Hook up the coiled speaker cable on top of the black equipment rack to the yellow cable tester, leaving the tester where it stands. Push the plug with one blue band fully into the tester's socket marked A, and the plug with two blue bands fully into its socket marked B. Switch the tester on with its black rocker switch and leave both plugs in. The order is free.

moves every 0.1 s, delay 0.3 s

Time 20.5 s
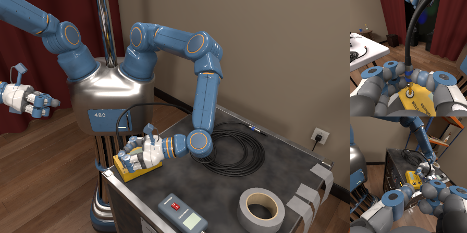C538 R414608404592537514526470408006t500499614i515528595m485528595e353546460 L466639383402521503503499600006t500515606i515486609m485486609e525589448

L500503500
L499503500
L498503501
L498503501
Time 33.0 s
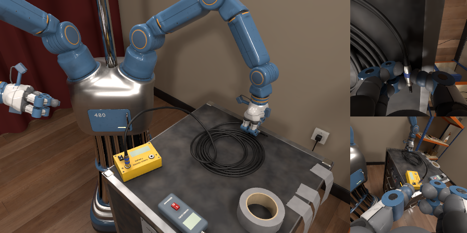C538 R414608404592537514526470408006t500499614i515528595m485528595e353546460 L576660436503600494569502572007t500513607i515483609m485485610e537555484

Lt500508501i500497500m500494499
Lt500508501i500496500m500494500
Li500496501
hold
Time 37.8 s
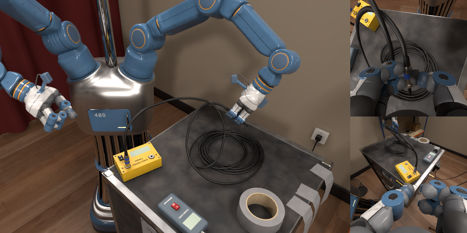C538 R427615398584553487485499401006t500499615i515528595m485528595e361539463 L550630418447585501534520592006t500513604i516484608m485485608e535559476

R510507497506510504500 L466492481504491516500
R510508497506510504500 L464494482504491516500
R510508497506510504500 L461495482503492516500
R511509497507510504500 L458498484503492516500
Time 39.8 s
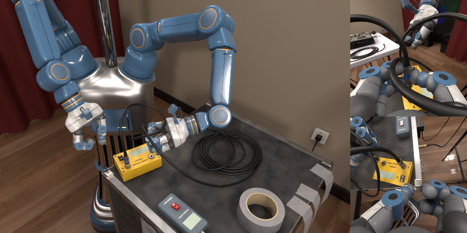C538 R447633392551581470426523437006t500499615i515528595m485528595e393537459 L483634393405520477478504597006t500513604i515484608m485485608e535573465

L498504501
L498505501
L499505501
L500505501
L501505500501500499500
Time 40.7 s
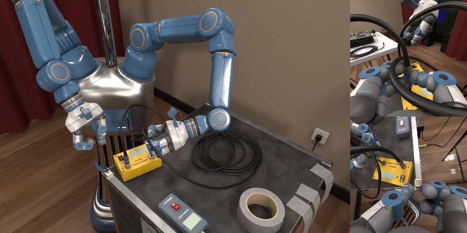C538 R447633392551581470426523437006t500499615i515528595m485528595e393537459 L483637394405520477478503597006t500513604i515484608m485485608e536575464

L501501501
L501501501
L500502501
L499502500
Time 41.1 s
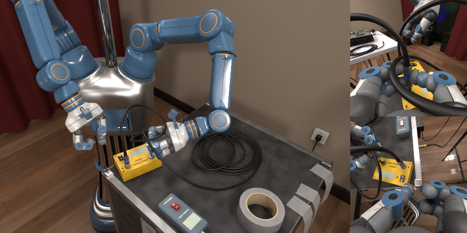C538 R447633392551581470426523437006t500499615i515528595m485528595e393537459 L483639394405520477478503597006t500513604i515484608m485485608e536576463

L499502500
L498501500
L498502500499500501500
L500503501499500503500
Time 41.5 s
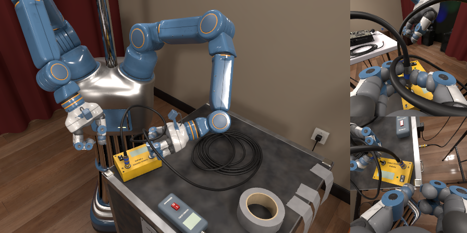C538 R447633392551581470426523437006t500499615i515528595m485528595e393537459 L483639394405520477478503597006t500513604i516484608m485485609e536576463

L502502501499500504500
hold
hold
hold
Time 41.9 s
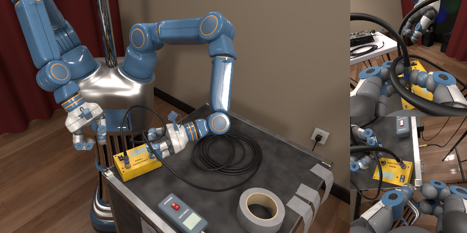C538 R447633392551581470426523437006t500499615i515528595m485528595e393537459 L483640394404518477477503597006t500513604i516484608m485485608e536578463

hold
hold
L499499501
hold
hold
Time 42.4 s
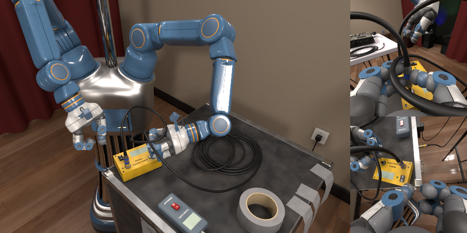C538 R447633392551581470426523437006t500499615i515528595m485528595e393537459 L483641394404516477477503597006t500513604i516484608m485485608e537579463

L501502501499501504500
L503504501498500507500
L503506501498500506500
L502507501499500504500
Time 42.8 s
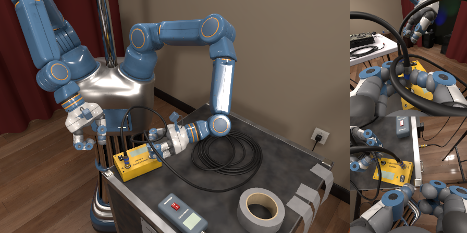C538 R447633392551581470426523437006t500499615i515528595m485528595e393537459 L483641394404516477477503597006t500513604i516484608m485485608e537579463

L501507501500500503500
L500507501500500501500
L500508500
L499509500
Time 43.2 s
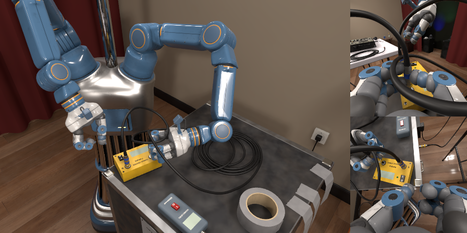C538 R447633392551581470426523437006t500499615i515528595m485528595e393537459 L484643394403507477477504597006t500513604i516484608m485485608e538585463

R500500500500501500500 L499511500
L500512500
L500511500
L500510500
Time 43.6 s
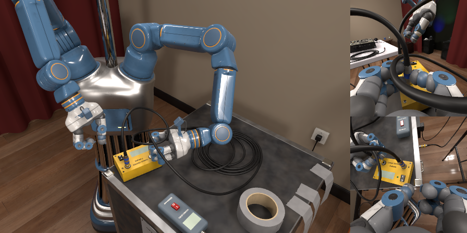C538 R447633392551581470426523437006t500499615i515528595m485528595e393537459 L484644394403506477477504597006t500513604i516484608m486485608e539587462

L499509500
hold
hold
R504503499501500500500 L500503501
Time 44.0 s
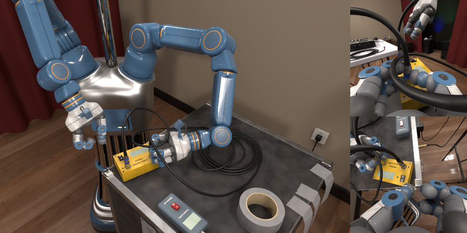C538 R447633392551581470426523437006t500499615i515528595m485528595e393537460 L484646394403506477477504597006t500513604i516484608m486485608e539589462

R509507498503500499500 L499499501t500488490
R514510498504500499500 L499498501t500494495i499508494m499508494
R517511499504501499500 Lt500506501i499497499m499497499
R517513501504501498500 L500499501t500515504i499490501m499489501
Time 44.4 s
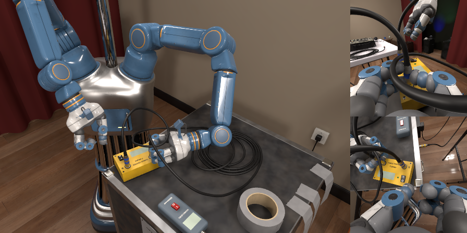C538 R448634392551581471426524438006t500499615i515528595m485528595e394538459 L484646394403506477477504597006t500513604i516484608m486485609e539589462

R516515501504501498500 Lt500516503i499488501m499487501
R512514499503501499500 Li500489501m500489501
R510513500502500499500 Lt500506501i500491501m500494501
R506511500 Lt500502500m500498500
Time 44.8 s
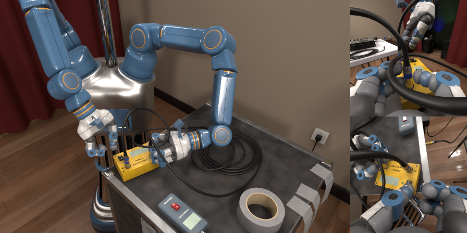C538 R455639391552582476426530440006t500499615i515528595m485528595e399542455 L484646394403506477477503597019t500521606i515479608m485480609e539588462

R503509500
R501506501500500500500
R500505501
R500504500 Li501501500
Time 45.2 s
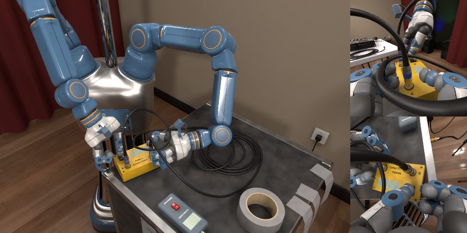C538 R459645391553582478426532441006t500499615i515528595m485528595e402546451 L484646394403506477477503597036t500529608i515470609m485472609e539588462

R500504500
R500504500 Li501502500
R500505501 Li500503500
R500506501
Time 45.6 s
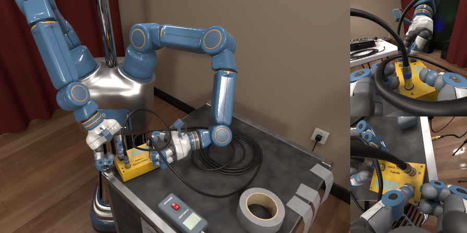C538 R459647391553582478426532441006t500499615i515528595m485528595e402548450 L484646394403506477477503597036t500529608i515469609m485473609e539588462

R499507500 Li500503500
R499507500
hold
hold
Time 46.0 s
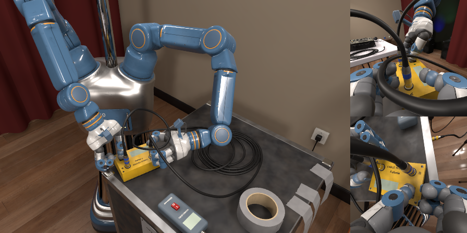C538 R459648391553581477426532441005t500500614i515528595m485528595e401549449 L484646394403506477477504597035t500529608i515471609m485473609e539588462

hold
R494496502 L506499501500500499500
R489487502 L514499503500500497500
R483476502 L522498506501500494500i501500500
